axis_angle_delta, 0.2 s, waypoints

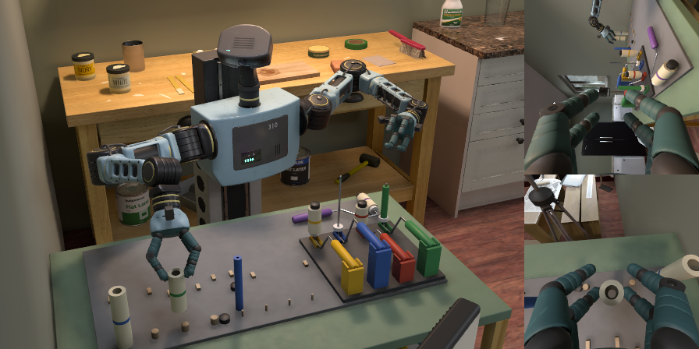R 588 -502 154, 64 -20 -74, -31 -95 0, 41, tips 18 -29 131, 19 29 131, -19 22 131, -19 -22 131. L 363 308 177, 49 -87 -1, -2 0 -100, 34, tips 18 26 131, 19 -25 130, -19 -25 131, -19 25 131. Base. Camera 1610 -910 950, -76 46 -46, 53 85 -1

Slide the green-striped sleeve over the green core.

right position: -0.2 3.3 5.8; rotation: 0.01 0.04 1.00 1.5; gripper: 4.1; thumb: 0.0 0.0 0.0; index: 0.0 0.0 0.0; middle: 0.0 -1.8 -0.6; ring: 0.0 1.8 -0.6
left position: 0.0 0.0 0.0; gripper: 3.5; thumb: 0.0 0.0 0.0; index: 0.0 0.0 0.0; middle: 0.0 0.0 0.0; ring: 0.0 0.0 0.0
base: 0.0 0.0 0.0
